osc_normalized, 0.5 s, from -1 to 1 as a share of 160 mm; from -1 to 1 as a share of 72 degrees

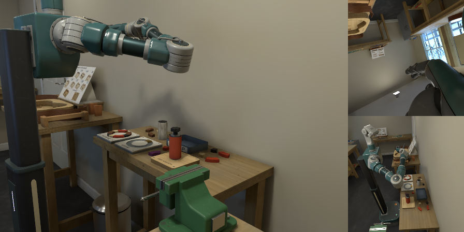R 377 85 540, 31 90 32, -74 44 -50, 96, tips 15 -12 123, 23 106 124, 6 106 125, -10 40 66, -21 39 59. Camera -436 -1062 432, 72 66 -22, 68 -74 1

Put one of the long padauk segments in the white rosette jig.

[0.384, -0.357, -0.295, 0.192, 0.531, -0.205, -1.00, 0.000, 0.000, 0.000, 0.000, 0.000, 0.000, 0.000, 0.000, 0.000, 0.000, 0.000, 0.000, 0.000, 0.000, 0.000]
